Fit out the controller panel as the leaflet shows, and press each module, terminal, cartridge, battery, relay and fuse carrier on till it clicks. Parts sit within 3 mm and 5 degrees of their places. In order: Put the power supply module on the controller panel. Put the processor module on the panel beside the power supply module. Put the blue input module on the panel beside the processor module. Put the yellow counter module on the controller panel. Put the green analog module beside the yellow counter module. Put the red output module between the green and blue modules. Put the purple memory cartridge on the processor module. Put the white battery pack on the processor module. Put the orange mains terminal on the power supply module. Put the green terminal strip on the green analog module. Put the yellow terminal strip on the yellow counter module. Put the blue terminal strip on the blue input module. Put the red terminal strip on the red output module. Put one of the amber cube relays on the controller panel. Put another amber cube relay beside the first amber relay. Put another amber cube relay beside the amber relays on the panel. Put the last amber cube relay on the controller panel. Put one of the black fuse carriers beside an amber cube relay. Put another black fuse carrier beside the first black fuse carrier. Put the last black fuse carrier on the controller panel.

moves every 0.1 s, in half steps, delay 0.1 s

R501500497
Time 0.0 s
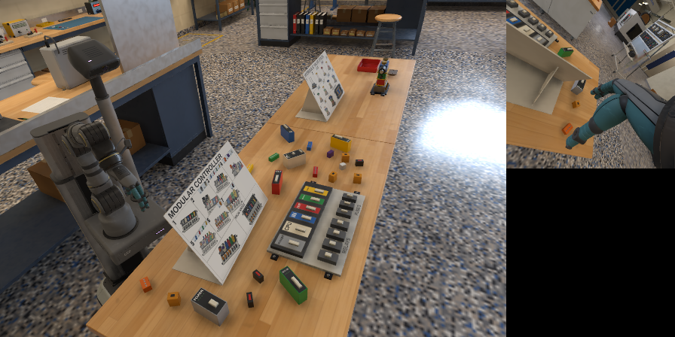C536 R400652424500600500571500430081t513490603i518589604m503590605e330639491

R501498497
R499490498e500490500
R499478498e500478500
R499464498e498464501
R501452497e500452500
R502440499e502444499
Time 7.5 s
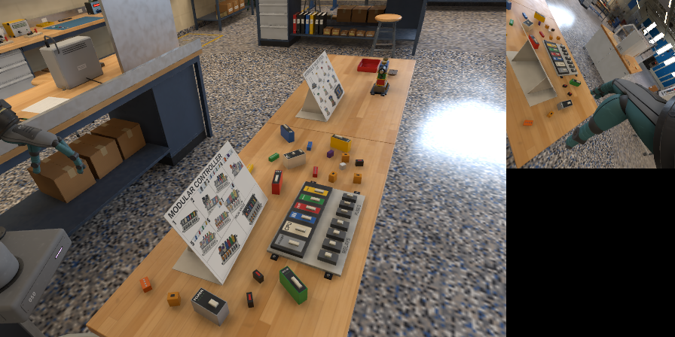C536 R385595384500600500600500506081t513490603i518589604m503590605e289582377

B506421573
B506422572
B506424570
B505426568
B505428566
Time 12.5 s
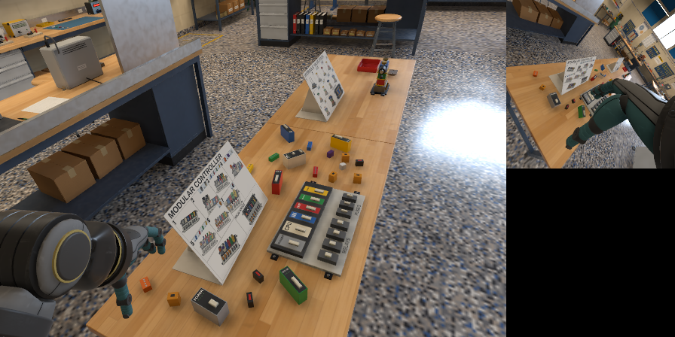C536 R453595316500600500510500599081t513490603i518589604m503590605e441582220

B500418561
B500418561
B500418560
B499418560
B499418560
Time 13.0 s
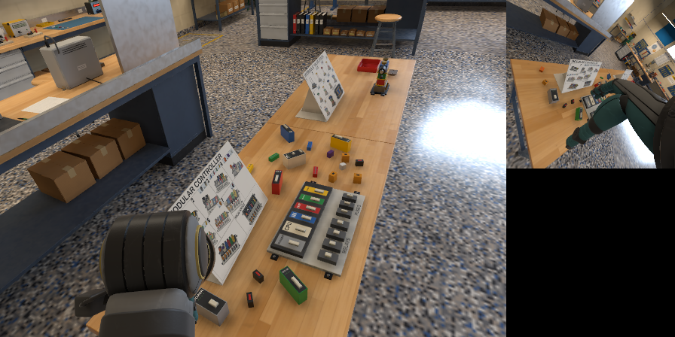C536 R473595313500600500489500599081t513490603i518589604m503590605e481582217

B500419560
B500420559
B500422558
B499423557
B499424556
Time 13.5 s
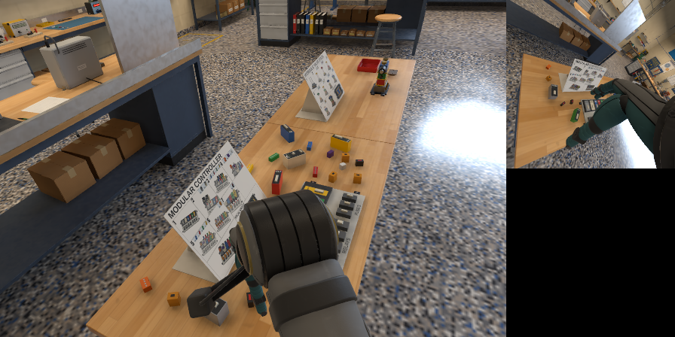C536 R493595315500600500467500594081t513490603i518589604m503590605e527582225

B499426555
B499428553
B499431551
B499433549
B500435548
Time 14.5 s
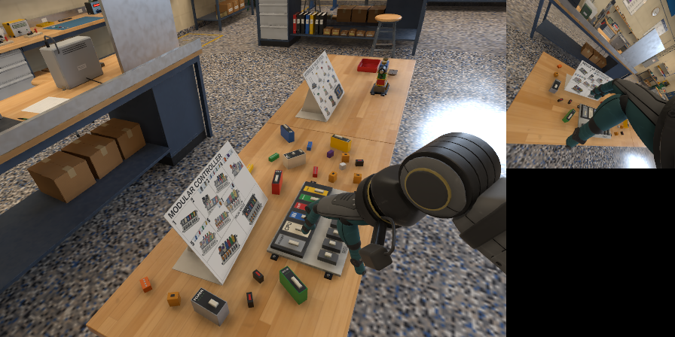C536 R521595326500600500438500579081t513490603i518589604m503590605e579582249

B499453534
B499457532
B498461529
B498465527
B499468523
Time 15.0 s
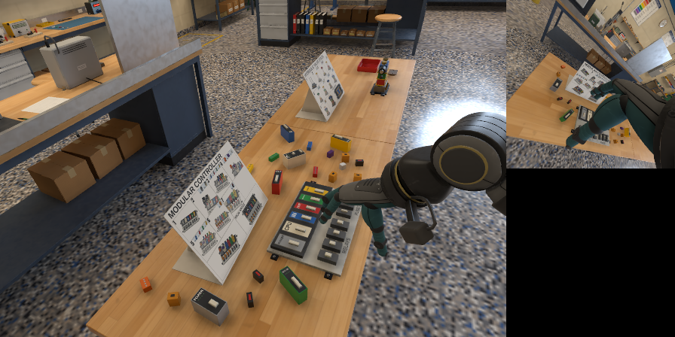C536 R529595332500600500430500571081t513490603i518589604m503590605e597582263

B499472520
B499476518
B499480515
B499484512
B499488508
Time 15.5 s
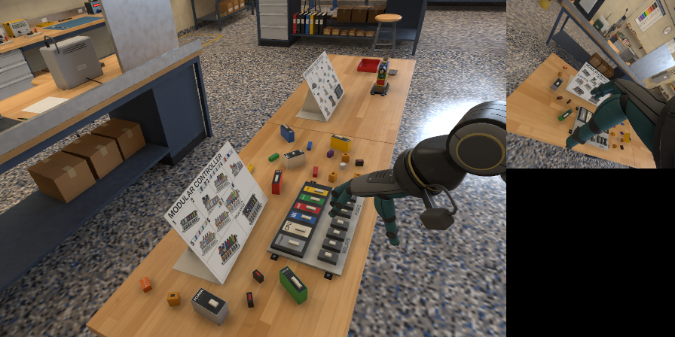C536 R534595336500600500425500566081t513490603i518589604m503590605e606582272

B500493506
hold
hold
hold
hold
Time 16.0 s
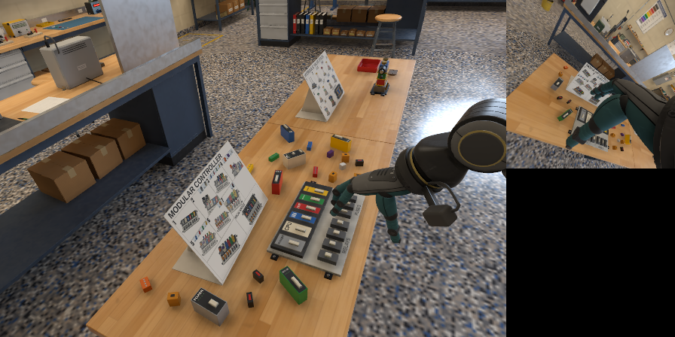C536 R534595336500600500424500565081t513490603i518589604m503590605e608582274

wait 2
E501501
E515501
E544500
E580500
E611500
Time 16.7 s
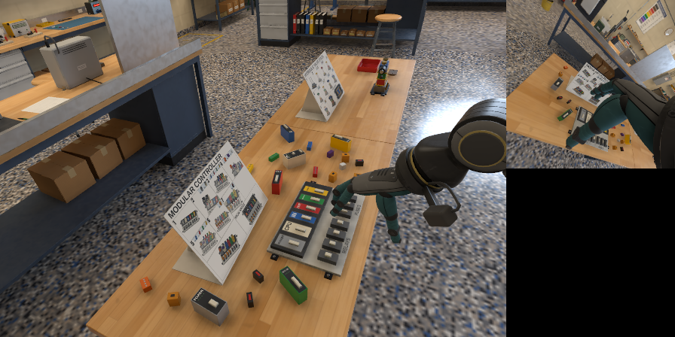C536 R534595336500600500424500565081t513490603i518589604m503590605e608582274

E629500
E628500
E609500
E575500
hold
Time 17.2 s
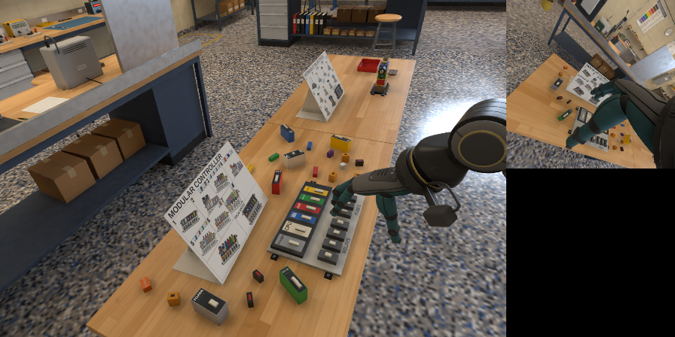C536 R534595336500600500424500565081t513490603i518589604m503590605e608582274

hold
hold
hold
hold
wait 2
B502498501
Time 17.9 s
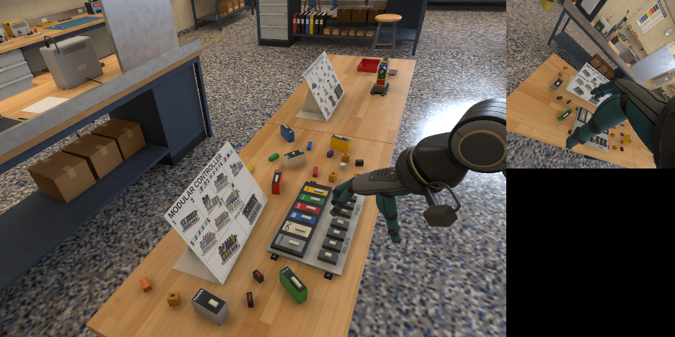C536 R534595336500600500424500565081t513490603i518589604m503590605e608582274

B505493502
B510486504
B515479507
B520472509
B525466511
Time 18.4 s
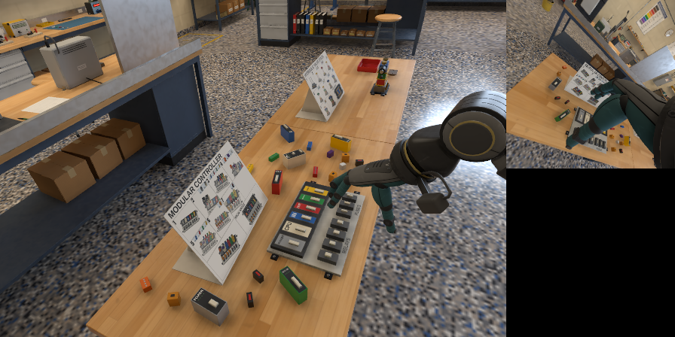C536 R534595344500600500423500564081t513490603i518589604m503590605e609582284

B530460513
B534455515
B537450516
B539446517
B542443518
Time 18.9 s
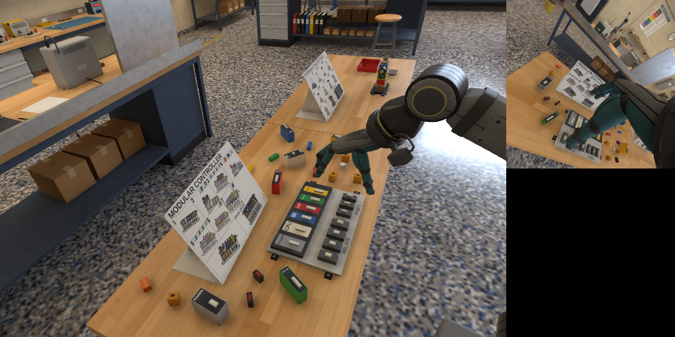C536 R532595366500600500420500560081t513490603i518589604m503590605e610582305

B544441520
B545439520
B546438520
B546438520
B545440520
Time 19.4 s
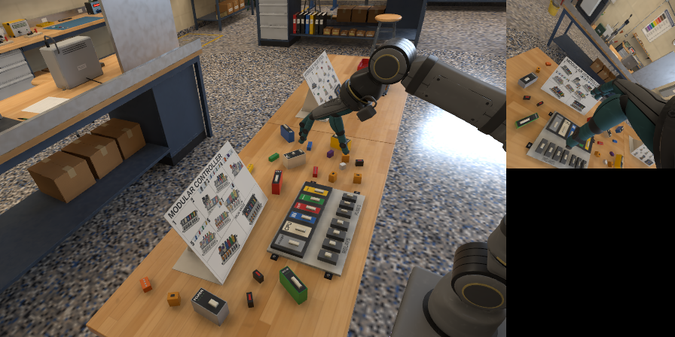C536 R528595401500600500416500554081t513490603i518589604m503590605e609582350

B544441519
B542443518
B540446518
B537451517
B533455515
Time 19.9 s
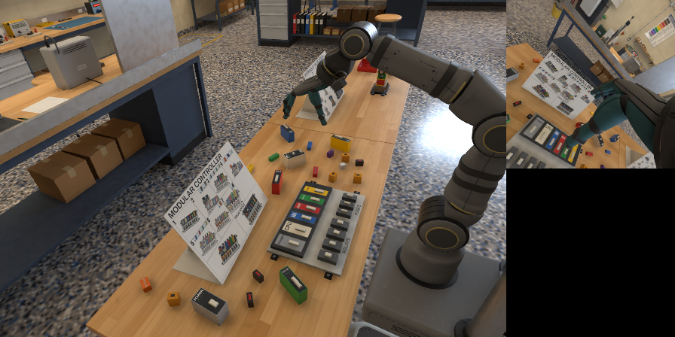C536 R521595431500600500413500549081t513490603i518589604m503590605e606582384

B529460513
B525466511
B521472509
B515479507
B510486504
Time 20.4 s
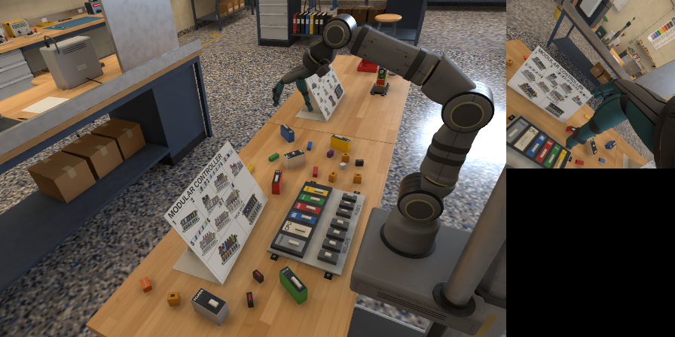C536 R517595446500600500411500546081t513490603i518589604m503590605e604582401

B505493502
hold
hold
hold
hold
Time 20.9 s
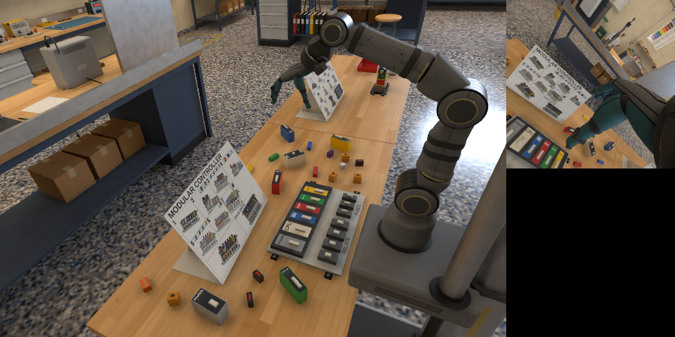C536 R516595449500600500411500545081t513490603i518589604m503590605e603582406

R485522488500490500500
R470546468500480500500
R450574447500470500500
R438592433500462500500
R430602426500456500500
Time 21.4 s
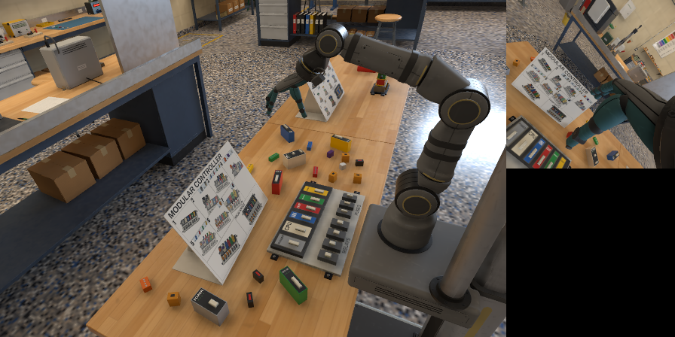C536 R512602444500600500407500536081t513490603i518589604m503590605e604582406

R427608421500454500500
R427608421498454501500
R426610419498454501500
R426610419498454501500
R427610421500454500500
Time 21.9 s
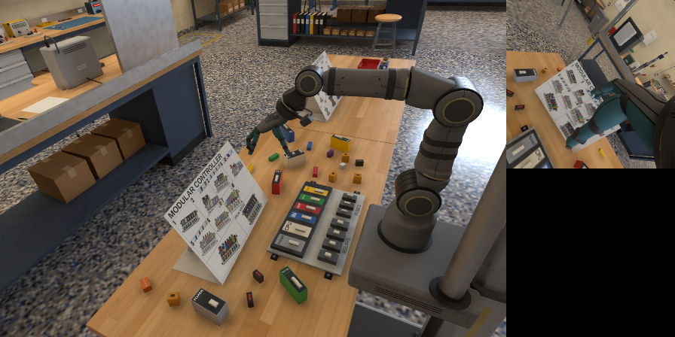C536 R498622428500600500400500506081t513490603i518589604m503590605e600582408

R427610421500454500500
R427610421500452500500
R426612419498452501500
R426610419498452501500
R426610419498454501500
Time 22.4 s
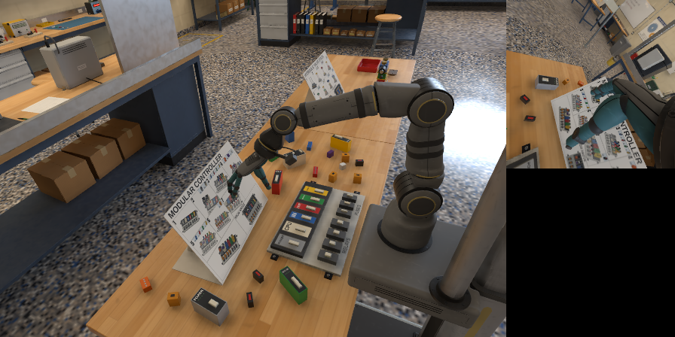C536 R483646411501600500404501472081t513490603i518589604m503590605e583583411

R424610420499454503500
R424610420499454503500
R426610419499452503500
R427610421498452501500
R427610421498452501500
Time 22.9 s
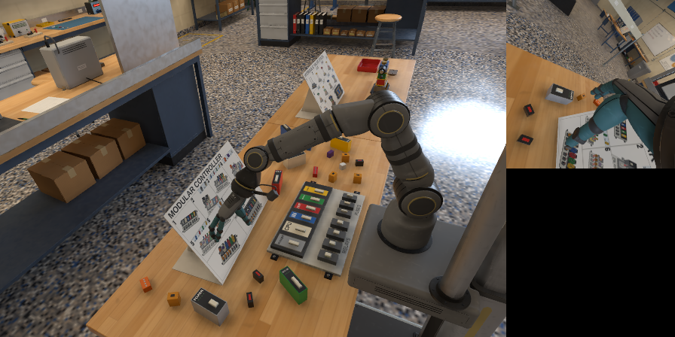C536 R470665396501600501415501447081t513490603i518589604m503590605e566589412

R427610421498454501500
R427610421498454501500
R428610423498456501500
R433606429499458503500t500502501i500498501m500497500
R448598444499464503500t500508501i500492501m500492500
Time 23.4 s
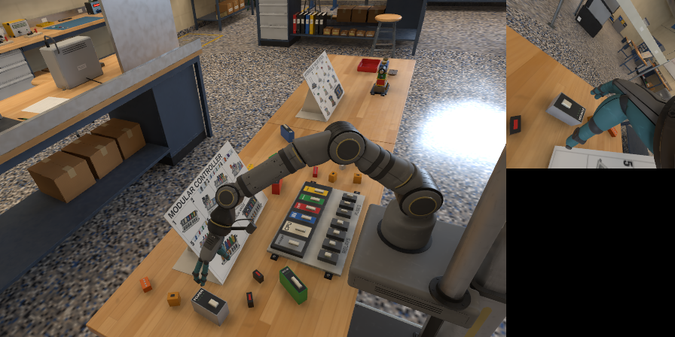C536 R455688379501600500438501422081t513490603i518589604m503589605e541611412

R463586461499474503500t500511501i500489501m500488500
R478560480t500507500i500495500m500495500
Rt500505500i500496500m500495500
Rt500504500i500497500m500498500
Rt500515501i500490501m500494500
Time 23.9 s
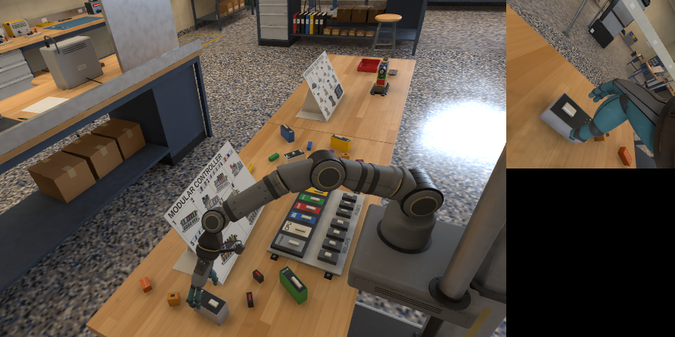C536 R450699374501600500447500415066t513501604i518578605m503579605e534624410

Rt500504500i500499500m500499500
Rt500497500
Rm500501500
R501498502500498500500
R503510501
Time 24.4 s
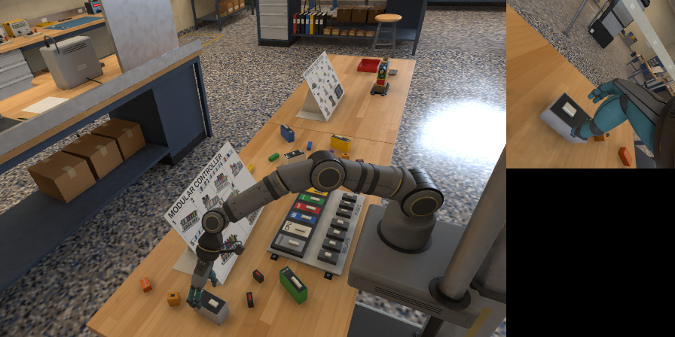C536 R450700374500600500447500415062t513502605i518576606m503577605e534625410

R505534502
R505550502
R505556502
R504546503t500504500i500495500m500494500
R503530501t500510500i500490500m500489500
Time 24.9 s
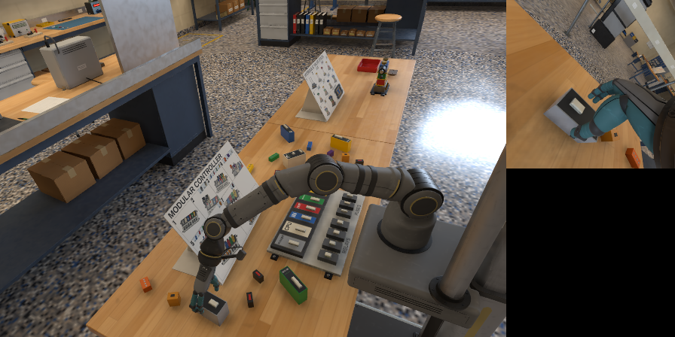C536 R451708374500600500448500415061t513502605i518575606m504576605e533629410

R501516502t500510500i500490500m500490500
Rt500508500i500496500m500495500
Rt500498500i500502500m500501500
Rt500507499i500494499m500497499
Rt501518497i500487498m500493498
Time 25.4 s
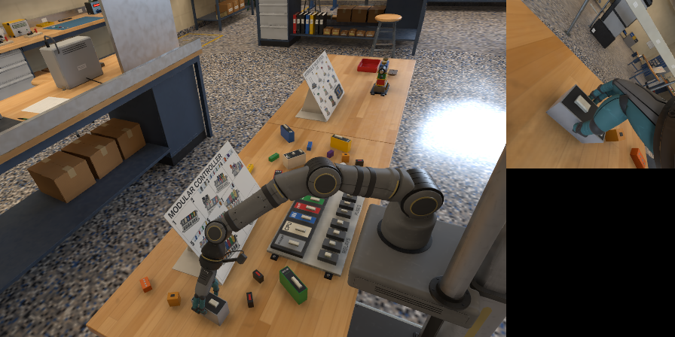C536 R451710374500600500448500415046t513510605i518568605m504568605e532630410

Rt502526495i499481497m500490498
Rt502525495i499483497
Rt502527494i499481496m500488498
Rt502525494i500483496m500489498
R502498504t501523495i500484497m500490498
Rt501521496i500486498m500492499
Rt501518497i500488498m501493499
R502498504t501516498i500490499m501494499
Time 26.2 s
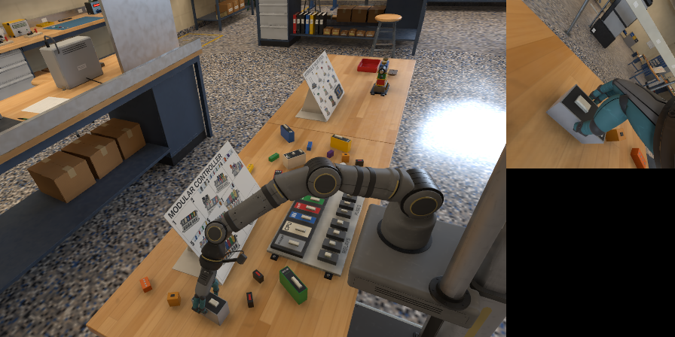C536 R451710374500600500448500415043t513511605i518566605m503566605e532630410

Rt500513498i500491499
Rt500512499i500492499m500495499
Rt500511499
R501494502t500509499i500494499m500496499
R501478502t500503500i500498500m500499500
R501460502t500500499i500501500m500501500
R501442502t500499500i500502500m500502500
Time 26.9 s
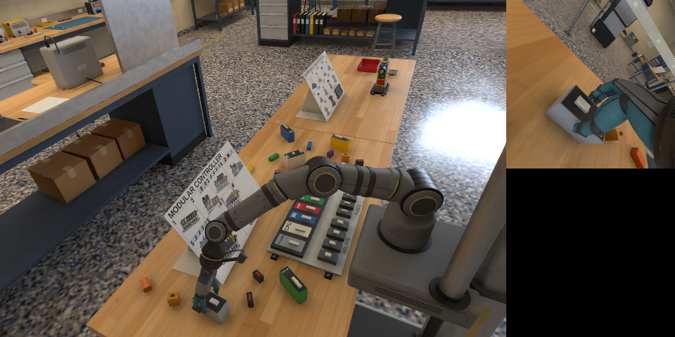C536 R451709374500600500448500415045t513509605i518566605m504567606e532630410

R501438502t500499500i500502500m500502500
R503452501t500498500i500503500m500503500
Rt500493500i500508500m500508500
Ri500508500m500508500
hold
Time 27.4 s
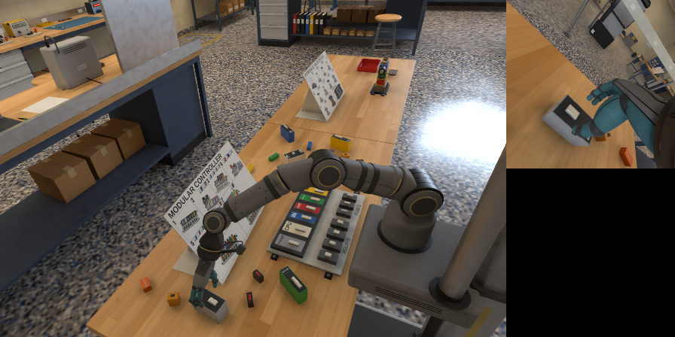C536 R451700374500600500448500415059t513503604i518574605m504574606e534624410

hold
hold
R495482507500502500500
R492472511498504501500
R490484512
R494508510
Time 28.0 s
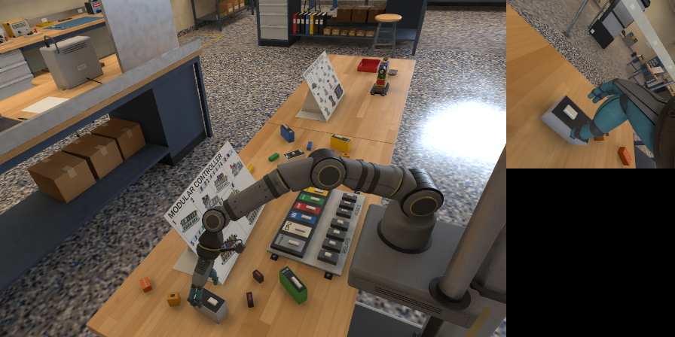C536 R450697375500600500447500415063t513501604i518576605m504577605e534623411

R498518505500502500500t500501500
hold
hold
R501500502
hold
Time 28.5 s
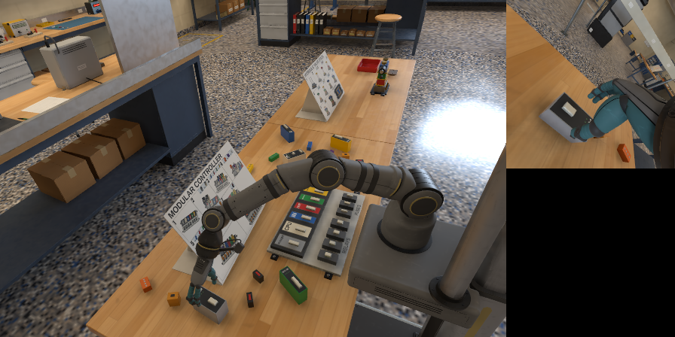C536 R450700376500600500446500416062t513502604i518576605m504577605e534625411

hold
R503524501
R504546500500498500500
R504558500
R504554500t500503500i499497500m500497500
R503538501t500509500i499492500m500492500
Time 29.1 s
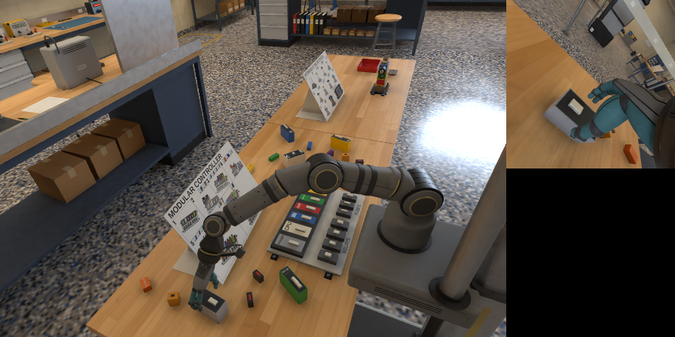C536 R450707375500600500446500416061t513503604i518576605m504576605e533629411

R503524501t500502500i500499500m500498500
R501512502t500509500i500495500m500498500
Rt500502500i500498500m500498500
Rt500504500i500496500m500495500
Rt500499500i500495500m500495500
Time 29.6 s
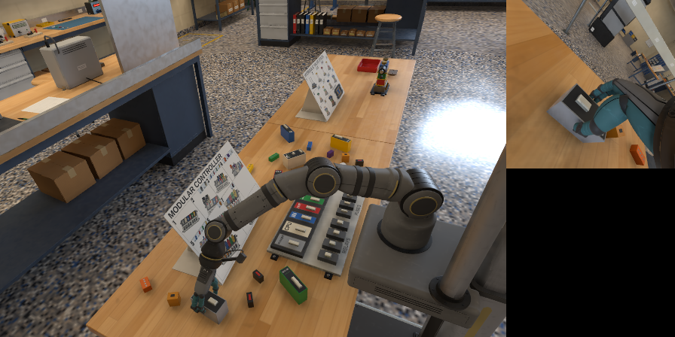C536 R450710375500600500446500416047t513510605i518570605m504570606e532631411

Rt500501500i500499500m500499500
Rt501512499i500493499m500497499
Rt502523496i500488498m500494498
Rt502528493i500484497m500492498
R501494502
R505470502t502528493i499481496m500490498
R514442504m500489498
R538416512501498502500
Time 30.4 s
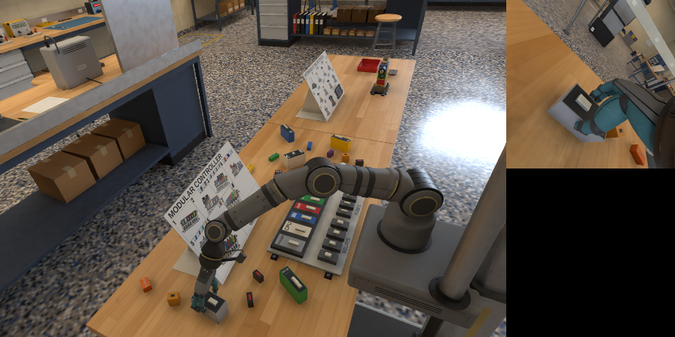C536 R451709375500600500446500416042t513513604i518567605m504568605e533628411

R566404522500496500500e551386520
R595410534
R614424544500494500500
R624440555
R628454564499494498500
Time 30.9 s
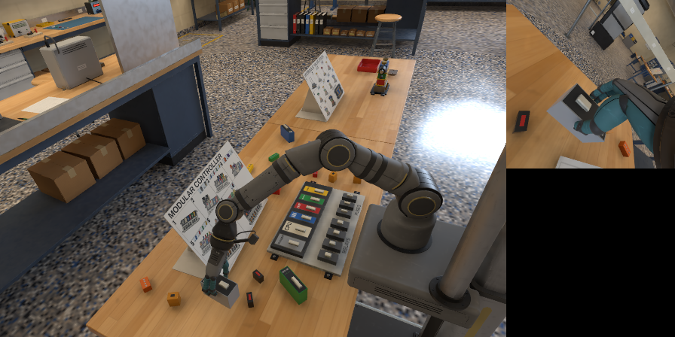C536 R462694379499600500448500415042t513513605i517567605m504568605e542610416

R627464573501494497500
R626474581501494497500
R621480588501494497500
R616488595499494498500
R609494603499494498500
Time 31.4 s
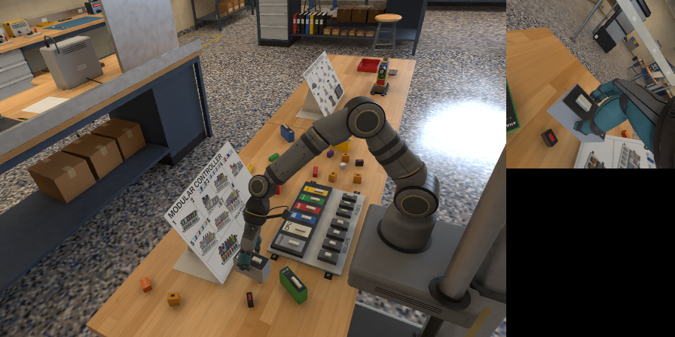C536 R488687395499600500451500413042t513513605i517567605m504568605e563593425

R602500609499494498500
R595506615
R587514619499494498500
R579524619
R566536612499494498500
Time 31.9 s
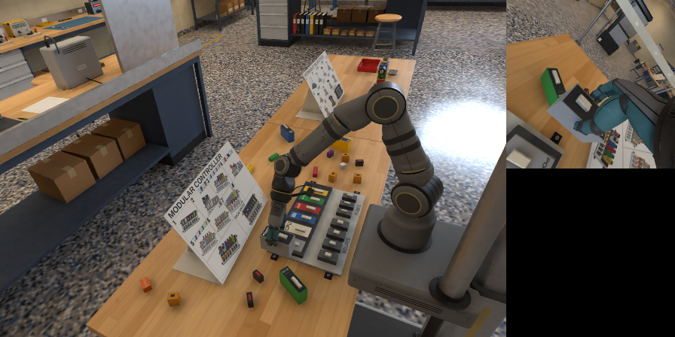C536 R506688416499600500454500411042t513513605i517567605m504567605e573589429

R548550588
R530558557
R516548530
hold
Rt501528493m500490498
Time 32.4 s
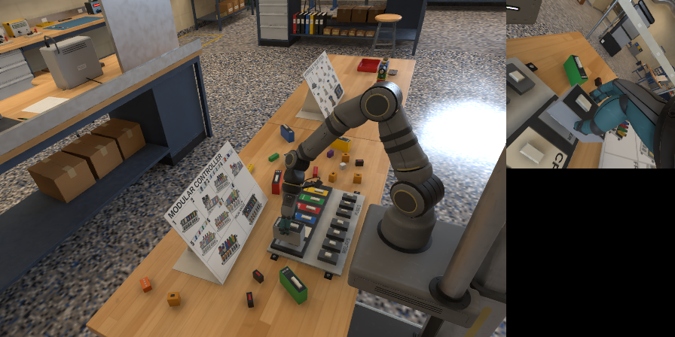C536 R513696430500600499456499410042t513513605i517567605m504567605e572592436

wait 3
R500498500
hold
R499498498
hold
hold
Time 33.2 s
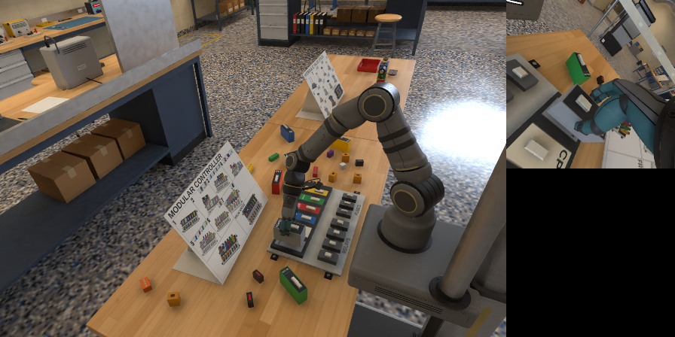C536 R514698430500600500456500410042t512513605i517567605m503568605e571593437

R500510500501500502500e492502497
R500520500504500503500e490506503
R500528500e486510507
R500528500
R500528500
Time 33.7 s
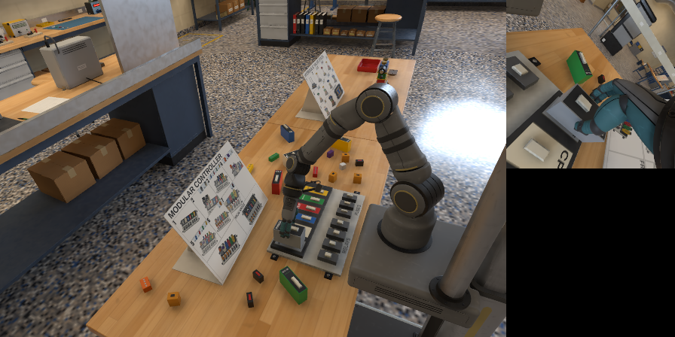C536 R513701430499600501456500410042t512513605i517567605m503568605e569594437

R501528502
R500532500
R498534501
R496530502
hold
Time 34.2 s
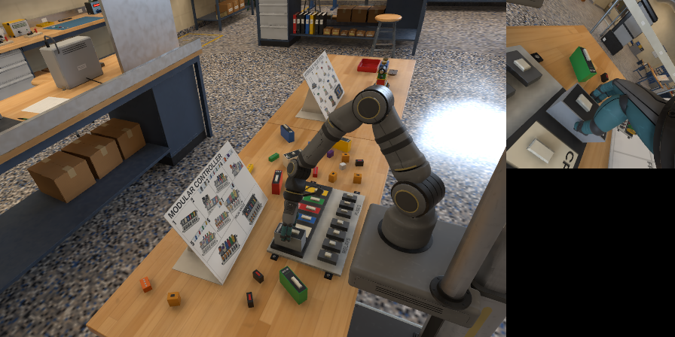C536 R514704430499600501456500410042t513512604i518566605m504567605e568596439

hold
hold
hold
R497526504t503536489i499479496m500489498
R497530504t503537488i499478495m500488498
Ri500477495
